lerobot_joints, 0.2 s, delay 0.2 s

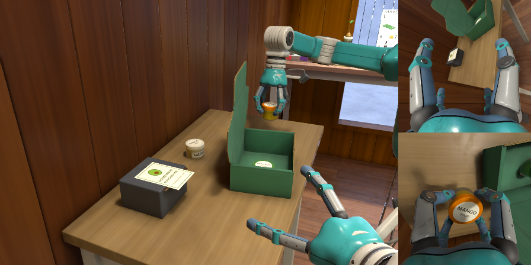R joints 70 65 -46 107 96 -94 29, 462 -247 105, 6 20 -98, 88 45 15, 48, tips 0 -33 122, 31 0 123, 0 29 122, -30 0 123. L joints 16 60 17 103 -60 75 -147, 452 354 170, 39 -87 -30, -92 -35 -17, 126, tips 0 73 123, 73 0 123, 0 -73 123, -73 0 123. Torso joints 370. Base. Camera 537 741 486, 13 -90 -42, -99 -14 -2
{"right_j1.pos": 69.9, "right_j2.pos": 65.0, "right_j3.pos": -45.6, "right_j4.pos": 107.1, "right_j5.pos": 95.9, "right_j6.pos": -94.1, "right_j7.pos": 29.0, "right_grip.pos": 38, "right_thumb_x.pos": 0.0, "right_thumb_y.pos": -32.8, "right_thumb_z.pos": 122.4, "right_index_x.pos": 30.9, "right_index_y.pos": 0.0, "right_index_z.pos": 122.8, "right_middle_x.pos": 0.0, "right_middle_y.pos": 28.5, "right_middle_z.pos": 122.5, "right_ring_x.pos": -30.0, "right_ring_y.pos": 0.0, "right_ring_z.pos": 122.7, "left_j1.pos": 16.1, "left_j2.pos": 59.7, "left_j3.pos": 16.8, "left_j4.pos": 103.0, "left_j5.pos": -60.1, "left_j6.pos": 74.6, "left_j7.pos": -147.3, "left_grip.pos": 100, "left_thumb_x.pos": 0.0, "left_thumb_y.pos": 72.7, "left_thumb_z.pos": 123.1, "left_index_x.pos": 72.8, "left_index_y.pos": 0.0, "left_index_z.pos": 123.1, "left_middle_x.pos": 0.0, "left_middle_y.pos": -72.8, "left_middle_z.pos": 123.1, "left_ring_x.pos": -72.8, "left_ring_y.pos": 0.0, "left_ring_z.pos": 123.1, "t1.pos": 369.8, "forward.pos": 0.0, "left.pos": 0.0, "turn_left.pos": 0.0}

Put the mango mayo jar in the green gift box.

{"right_j1.pos": 77.8, "right_j2.pos": 51.9, "right_j3.pos": -49.0, "right_j4.pos": 105.5, "right_j5.pos": 94.3, "right_j6.pos": -96.3, "right_j7.pos": 38.4, "right_grip.pos": 26, "right_thumb_x.pos": 0.0, "right_thumb_y.pos": -16.5, "right_thumb_z.pos": 116.9, "right_index_x.pos": 5.5, "right_index_y.pos": 0.0, "right_index_z.pos": 112.6, "right_middle_x.pos": 0.0, "right_middle_y.pos": 5.2, "right_middle_z.pos": 112.5, "right_ring_x.pos": -5.7, "right_ring_y.pos": 0.0, "right_ring_z.pos": 112.6, "left_j1.pos": 16.1, "left_j2.pos": 59.7, "left_j3.pos": 16.8, "left_j4.pos": 103.0, "left_j5.pos": -60.1, "left_j6.pos": 74.6, "left_j7.pos": -147.3, "left_grip.pos": 100, "left_thumb_x.pos": 0.0, "left_thumb_y.pos": 72.7, "left_thumb_z.pos": 123.1, "left_index_x.pos": 72.8, "left_index_y.pos": 0.0, "left_index_z.pos": 123.1, "left_middle_x.pos": 0.0, "left_middle_y.pos": -72.8, "left_middle_z.pos": 123.1, "left_ring_x.pos": -72.8, "left_ring_y.pos": 0.0, "left_ring_z.pos": 123.1, "t1.pos": 369.8, "forward.pos": -0.2, "left.pos": 0.0, "turn_left.pos": 0.0}
